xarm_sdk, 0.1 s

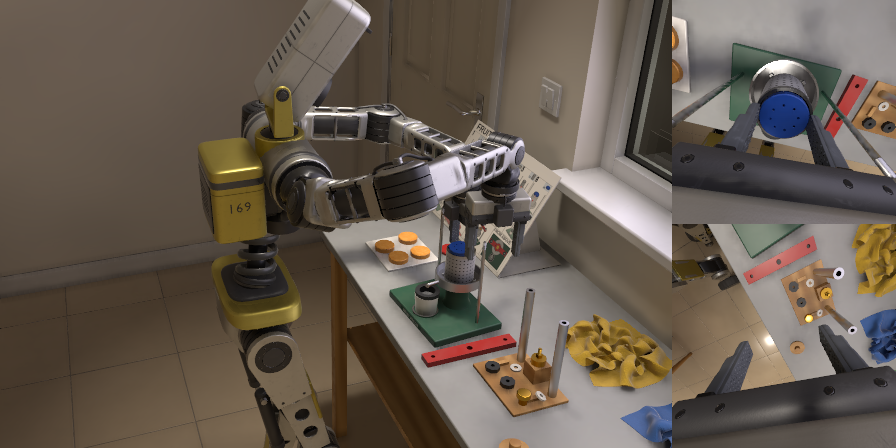R 370 -335 322, 0 0 -100, 98 -18 0, 80. L 441 -82 183, 0 0 -100, 8 -100 0, 57. Base. Camera -305 -1435 1074, 27 83 -48, 95 -31 -1
right.set_servo_cartesian([369.9, -334.7, 321.8, 179.9, -0.1, 79.5])
right.set_gripper_position(622)
left.set_servo_cartesian([441.2, -82.0, 182.6, -179.9, 0.0, 4.7])
left.set_gripper_position(441)
base.move(0.0, 0.0, 0.0)

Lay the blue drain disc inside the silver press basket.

left.set_servo_cartesian([441.1, -81.9, 182.8, -179.9, 0.0, 4.8])
left.set_gripper_position(526)
